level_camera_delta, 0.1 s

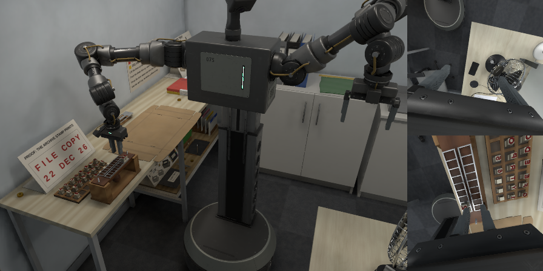R -405 826 1227, 0 100 0, -93 0 37, 25. L 465 476 843, 0 100 0, 91 0 -41, 110. Base. Camera 976, -1 52 85, 100 2 0

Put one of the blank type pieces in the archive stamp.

R456503538500500500500 L499499501500500500500 B500500500
